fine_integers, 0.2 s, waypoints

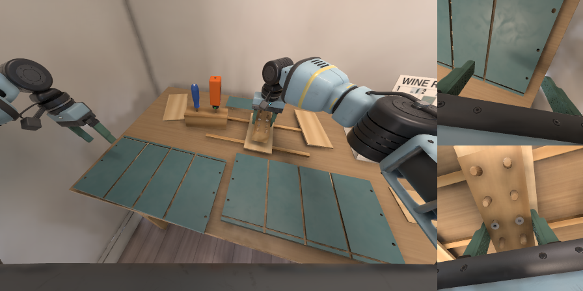R 684 -184 68, 0 0 -100, 27 96 0, 60. L 545 401 116, -6 -25 -97, 26 93 -26, 110. Base. Head 0 50. Camera 214 0 476, 64 0 -77, 0 -100 0
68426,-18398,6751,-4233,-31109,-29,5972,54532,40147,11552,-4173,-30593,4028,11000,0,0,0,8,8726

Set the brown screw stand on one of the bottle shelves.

68398,-18416,6930,-4226,-31110,-31,4499,54529,40152,11571,-4172,-30593,4034,11000,-14,11,4,12,8727
